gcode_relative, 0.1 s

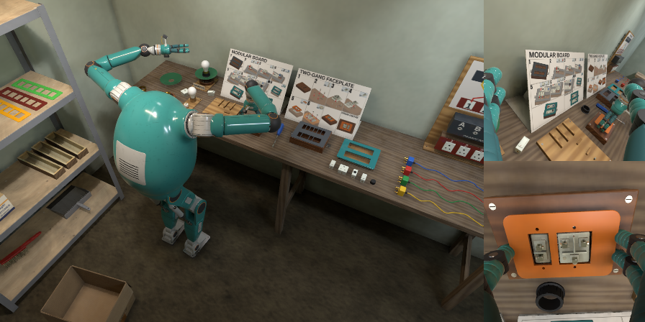R 476 -251 873, 1 1 -100, -4 100 1, 105, tips 0 -63 146, 12 59 147, -12 59 147. L 533 213 1163, 64 -76 -7, -70 -62 35, 126, tips 0 75 145, 12 -74 147, -12 -74 147. Base. Camera -862 -991 2171, 58 35 -73, 51 -86 0

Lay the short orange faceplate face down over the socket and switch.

T1 G91 G1 X0.0 Y0.0 Z-0.6 A0.0 B0.0 C0.0 S89.8
